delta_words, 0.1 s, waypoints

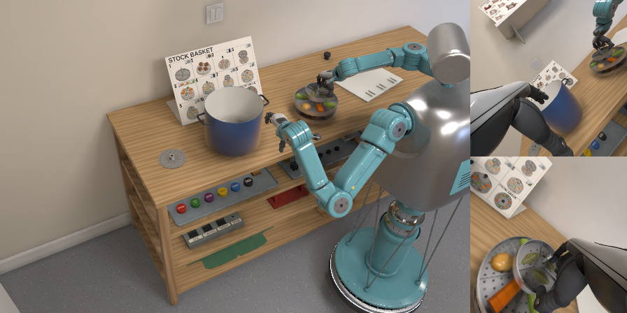R 431 1166 1597, -1 100 3, -35 -3 94, 34, tips 14 14 113, 15 82 114, 6 43 74. L 177 1036 1159, -11 94 32, 31 34 -89, 96, tips 15 12 123, 21 -106 124, 4 -106 125. Base. Camera 2128, 2 70 71, 100 -3 0

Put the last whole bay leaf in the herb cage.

R down 1 away 2 cw 1 open 7t500492501i500500500m500500500 L right 0 tipaway 0 B500500500
